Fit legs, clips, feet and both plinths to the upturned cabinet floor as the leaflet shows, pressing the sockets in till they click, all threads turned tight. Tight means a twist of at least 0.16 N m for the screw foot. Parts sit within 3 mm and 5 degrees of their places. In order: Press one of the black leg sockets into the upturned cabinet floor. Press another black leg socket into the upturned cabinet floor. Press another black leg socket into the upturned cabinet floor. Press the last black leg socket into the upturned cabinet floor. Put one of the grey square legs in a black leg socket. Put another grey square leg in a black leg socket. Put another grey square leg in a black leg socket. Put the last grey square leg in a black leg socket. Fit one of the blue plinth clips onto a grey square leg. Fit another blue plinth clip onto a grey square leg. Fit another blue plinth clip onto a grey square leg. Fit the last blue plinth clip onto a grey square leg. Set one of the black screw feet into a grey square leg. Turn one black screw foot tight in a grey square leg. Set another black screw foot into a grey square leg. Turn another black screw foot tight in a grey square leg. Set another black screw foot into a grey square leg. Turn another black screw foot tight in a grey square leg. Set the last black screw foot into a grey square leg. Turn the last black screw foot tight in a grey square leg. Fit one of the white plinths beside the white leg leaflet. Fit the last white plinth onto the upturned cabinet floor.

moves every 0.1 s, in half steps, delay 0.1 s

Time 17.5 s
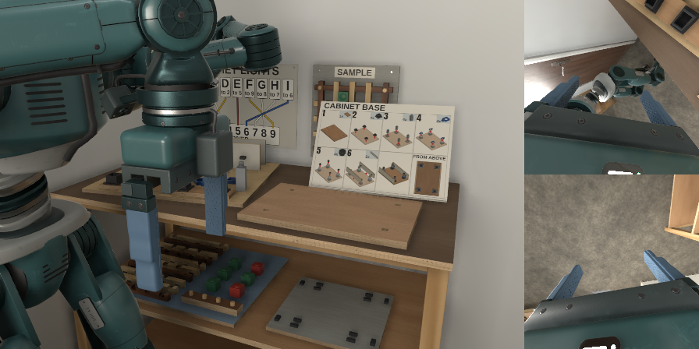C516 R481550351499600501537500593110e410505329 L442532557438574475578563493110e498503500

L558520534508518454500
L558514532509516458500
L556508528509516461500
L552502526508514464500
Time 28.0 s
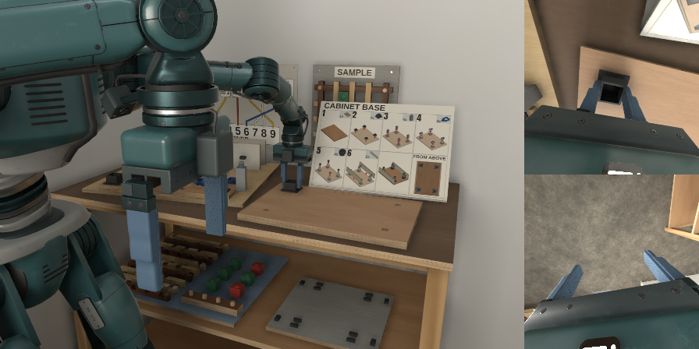C516 R481550351499600501537500593110e410505329 L522608583500600500590500457040e498520519

hold
L502500499
hold
hold
L500474500
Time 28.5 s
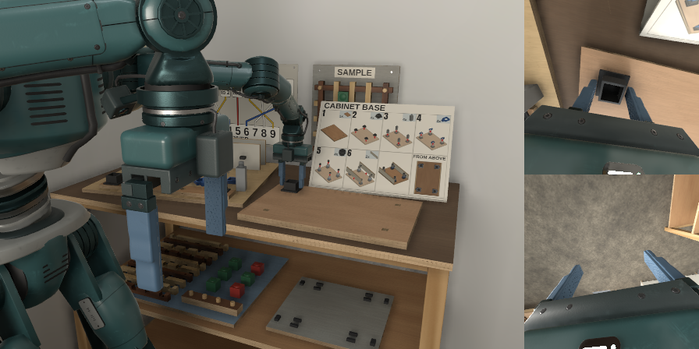C516 R481550351499600501537500593110e410505329 L522607583500600500590500457052e498520519

L498444501500500500504
L487412500
L467400502
L428418504498496501500
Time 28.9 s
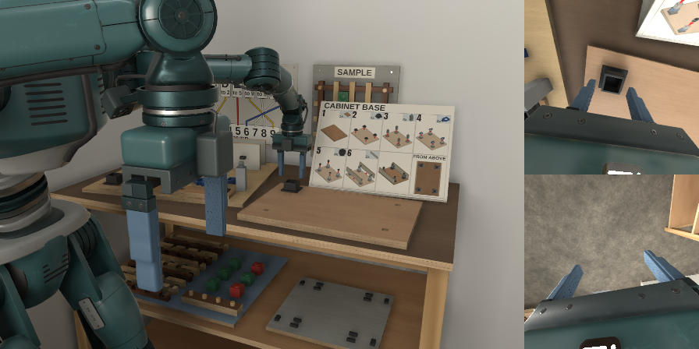C516 R481550351499600501537500593110e410505329 L521596583500600500590500457056e498513517

L393446507498494501500
L374472509500494500500
L369488508501494502500
L366498507500494503500
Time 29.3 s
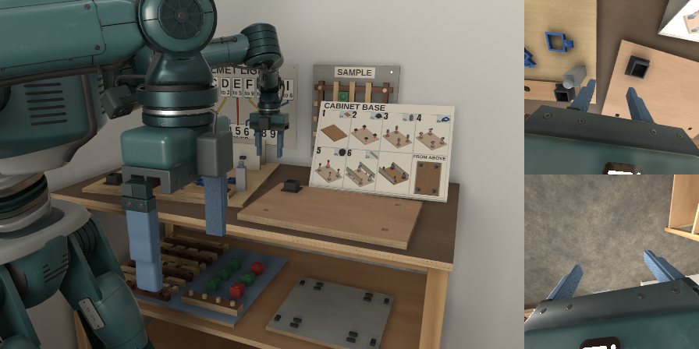C516 R481550351499600501537500593110e410505329 L501583584501600500592499460056e497501514

L367500509498494501500
L367502509498494501500
L364502508501494502500
L367502509501494502500
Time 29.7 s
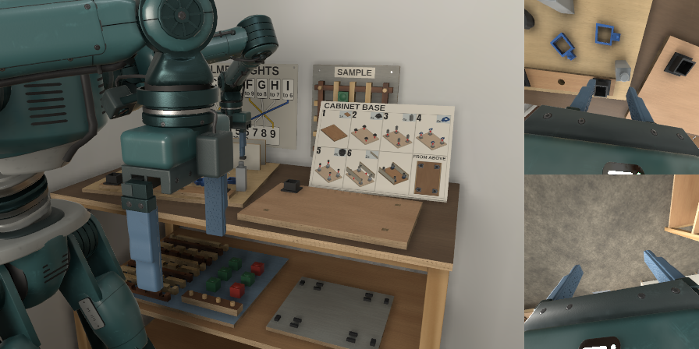C516 R481550351499600501537500593110e410505329 L472583586500600500594500465056e495497522

L367500509
L369500508500496500500
L366502507500494500500
L367506509498492501500
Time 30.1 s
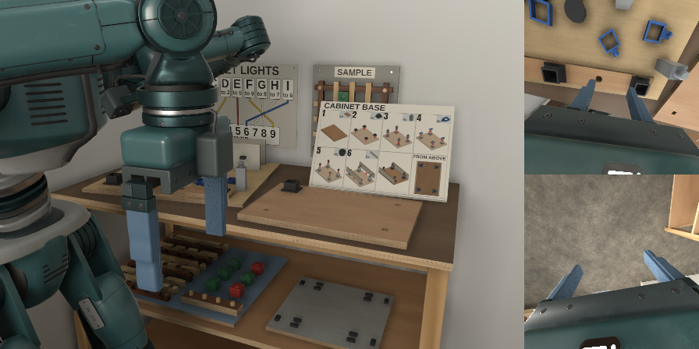C516 R481550351499600501537500593110e410505329 L444583588500600500595500468056e490497538

L372514508498494501500
L383534507501496502500
L404550504501496502500
L441552504
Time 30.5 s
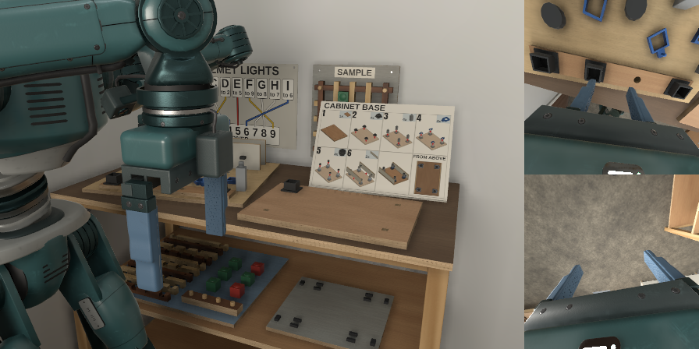C516 R481550351499600501537500593110e410505329 L417587590500600500596500472056e478502558

L475542503
L496524501
hold
L500500500
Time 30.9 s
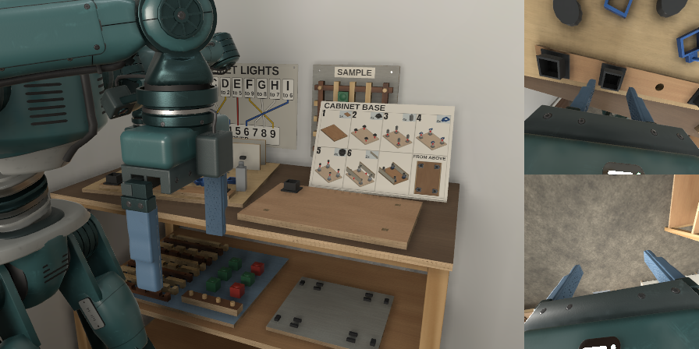C516 R481550351499600501537500593110e410505329 L409596590500600500596500473056e471506566

L500500500
hold
hold
L500524500
L498548501
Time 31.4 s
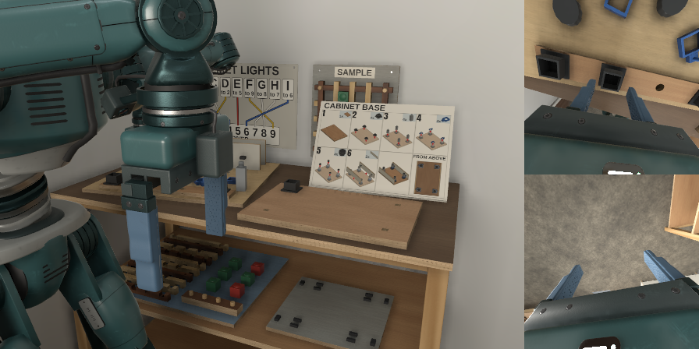C516 R481550351499600501537500593110e410505329 L409596590499600500596500473056e471506566

L498552501
L498542501
L500524500
hold
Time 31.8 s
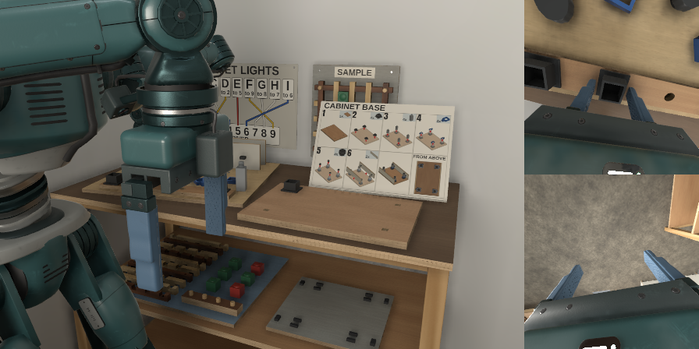C516 R481550351499600501537500593110e410505329 L408606590500600500596500473056e467508569

hold
L500500500500498500474
hold
hold
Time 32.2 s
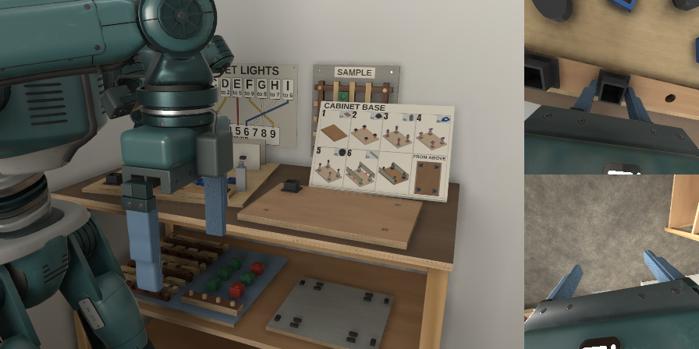C516 R481550351499600501537500593110e410505329 L408606590500600500597500474045e466508570

hold
hold
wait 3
L502478499
L509458496
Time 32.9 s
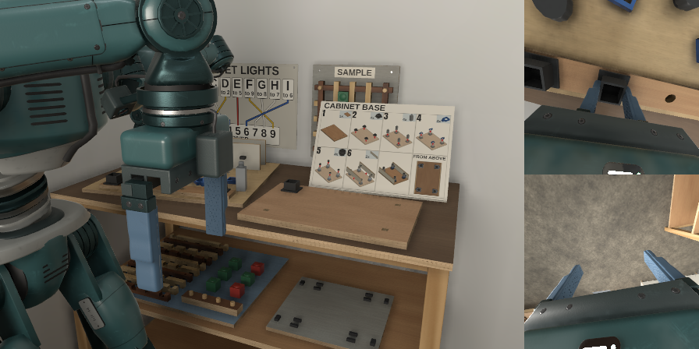C516 R481550351499600501537500593110e410505329 L408606590500600500597500474038e466508570

L539452481500502500500
L569458466500504500500
L595470454500506500500e569464419
L609482446499506498500e570462406
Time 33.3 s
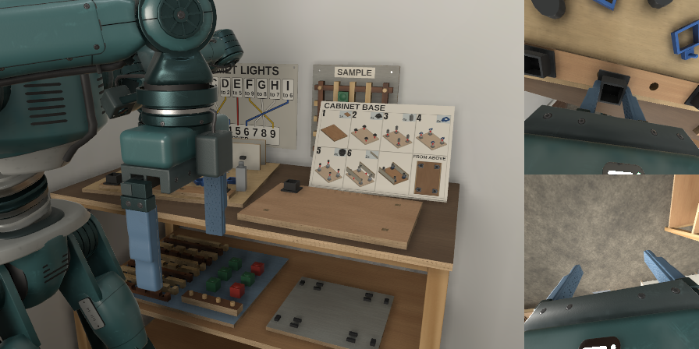C516 R481550351499600500537500593110e410505329 L416597586500600500596501473038e475503561

L612492442499506498500
L610496441500506500500
L611498438500506500500
L610498436499508498500
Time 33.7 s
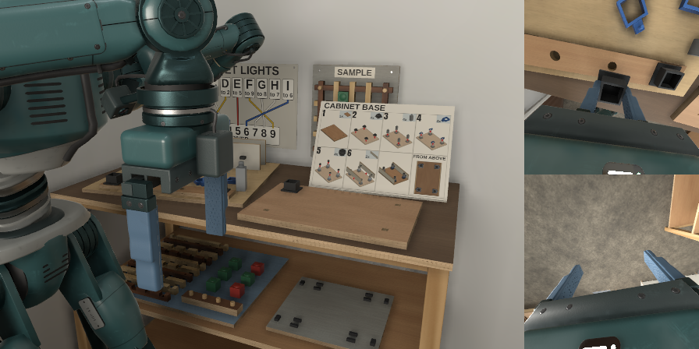C516 R481550351499600500537500593110e410505329 L440595574500600500595500468038e489494540

L608498435499508498500
L606498434500506500500
L605498430500506500500e499468398
L602498427499506498500
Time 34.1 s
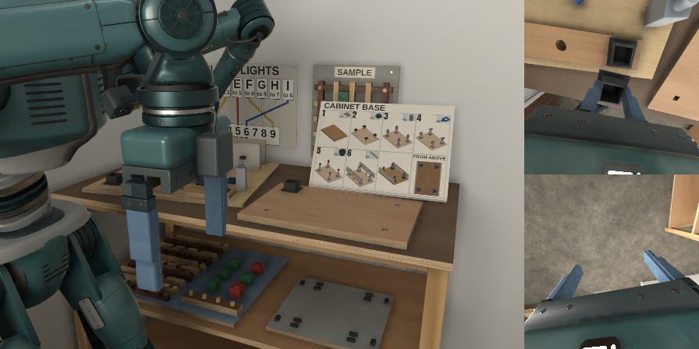C516 R481550351499600500537500593110e410505329 L463594560500600500593500464038e493487516

L603498424499506498500
L600500423500506500500
L594504428500506500500
L581510438500504500500
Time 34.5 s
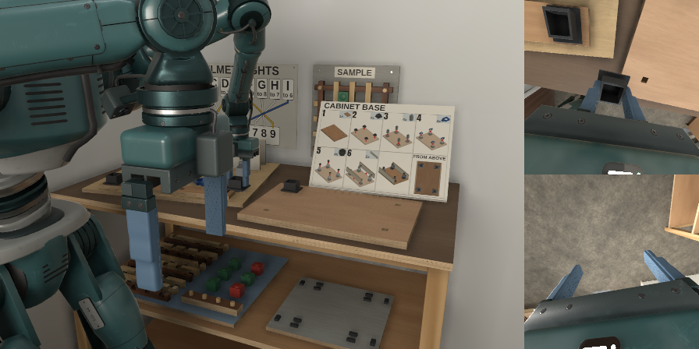C516 R481550351499600500537500593110e410505329 L484594544500600501591500459038e491483495

L560514453499502498500
L536516471
L515510486
L505502496
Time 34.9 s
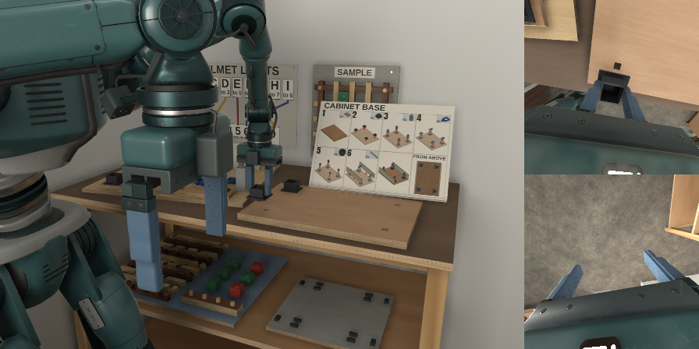C516 R481550351499600501537500593110e410505329 L497597534500600501590500457038e490486485

hold
hold
hold
L508510517
L517520532
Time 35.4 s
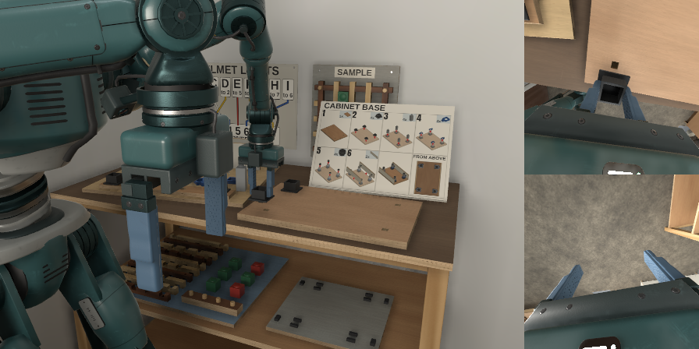C516 R481550351499600501537500593110e410505329 L498597533501600500590500457038e490486484

L515530534
L512532526
L507526512500500500500e511520522
L502518503e506508511
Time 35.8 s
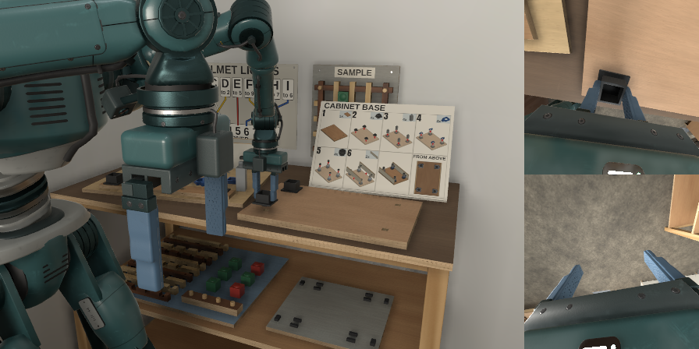C516 R481550351499600501537500593110e410505329 L501603539500600500590500457038e494492490

L500512500
L500512500
L501512502
L501512502
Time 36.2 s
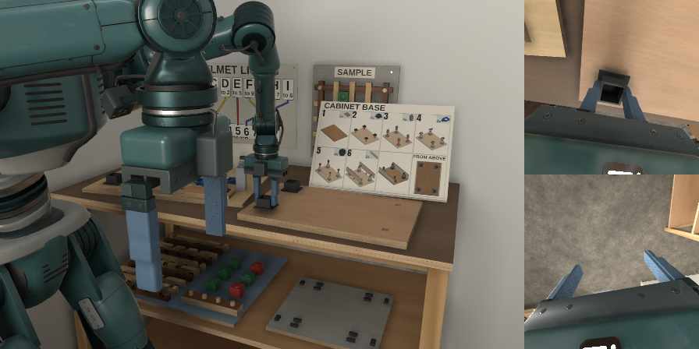C516 R481550351499600501537500593110e410505329 L501606540500600500590500457038e495493492

L501512502
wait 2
L501510502
L501514502
L501516502
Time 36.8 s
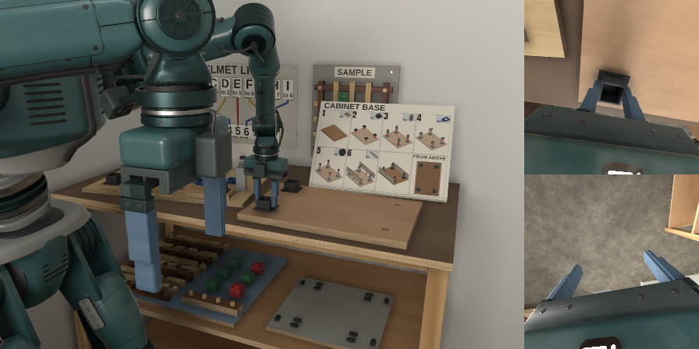C516 R481551351499600501537500593110e410505329 L501606540500600500590500457038e495494492

L501516502
L501516502
hold
hold
